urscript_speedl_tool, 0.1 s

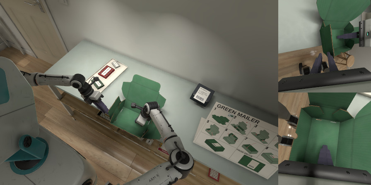R 2 958 431, -28 95 15, 44 -1 90, 0. L -188 875 454, 44 87 -21, 78 -49 -39, 23. Base. Camera 1776, 1 83 56, 100 -2 0

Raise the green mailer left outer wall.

speedl(in_tool([0.000, 0.000, 0.000, 0.00, 0.00, 0.00]), a=5) # right
rq_move(175) # right
speedl(in_tool([0.022, -0.194, -0.050, -0.27, 0.15, 0.13]), a=5) # left
rq_move(183) # left
set_base([0.000, 0.000, 0.00])
